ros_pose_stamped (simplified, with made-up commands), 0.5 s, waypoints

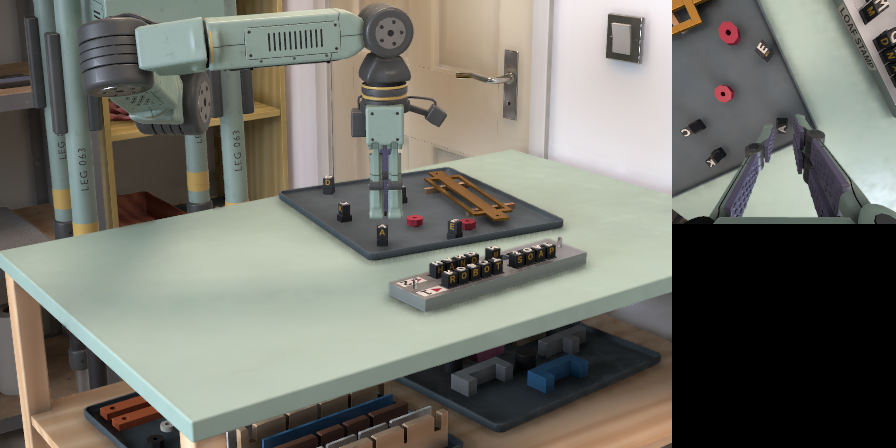R 628 196 69, 1 0 -100, 90 -43 0, 23. Base. Camera 2009 -461 534, -88 37 -31, 39 92 -2
pose: {position: {x: 0.6282, y: 0.1964, z: 0.0691}, orientation: {x: 0.847, y: 0.532, z: 0.003, w: 0.000}}
gripper: {position: 0.0232}
base: {forward: 0.0000, left: 0.0000, turn_left: 0.000}

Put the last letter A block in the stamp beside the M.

pose: {position: {x: 0.6234, y: 0.1928, z: 0.0427}, orientation: {x: 0.849, y: 0.529, z: -0.002, w: -0.001}}
